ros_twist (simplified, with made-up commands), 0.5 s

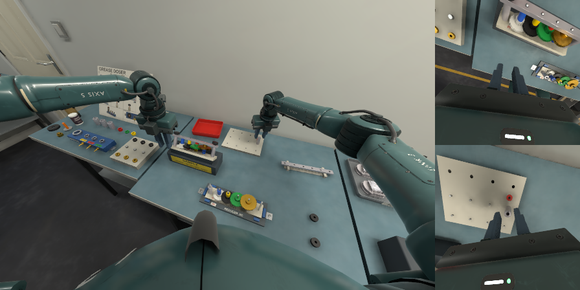R 644 -257 69, 16 0 -99, 0 -100 0, 28. L 496 154 182, 0 0 -100, -30 -95 0, 21. Base. Camera 111 -6 542, 71 -5 -70, -7 -100 0

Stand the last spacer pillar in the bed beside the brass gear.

right_twist: {linear: {x: -0.001, y: 0.000, z: -0.019}, angular: {x: 0.00, y: -0.01, z: -0.01}}
right_gripper: {position: 0.028}
left_twist: {linear: {x: 0.000, y: 0.000, z: 0.000}, angular: {x: 0.00, y: 0.00, z: 0.00}}
left_gripper: {position: 0.021}
cmd_vel: {linear: {x: 0.000, y: 0.000}, angular: {z: 0.000}}
